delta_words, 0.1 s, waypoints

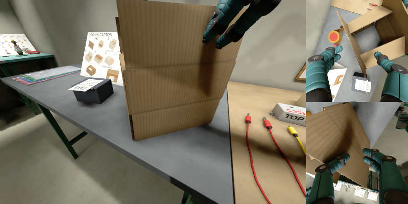R 100 -7 205, -33 90 28, -21 22 -95, 32, tips 0 -27 145, 12 22 147, -12 23 148. L -26 -93 391, 45 89 10, -16 19 -97, 80, tips 0 52 146, 12 -42 147, -12 -49 147. Base. Head 7 32. Camera 251, 0 53 85, 100 0 0

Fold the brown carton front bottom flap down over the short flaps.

R left 8 up 48 away 17 tipaway 0 open 15t500493500i500507500m500509499 L left 22 up 7 near 10 tipaway 10 cw 18 tipright 3 open 30t500513500i500480500m500486500 B500499500 E499500
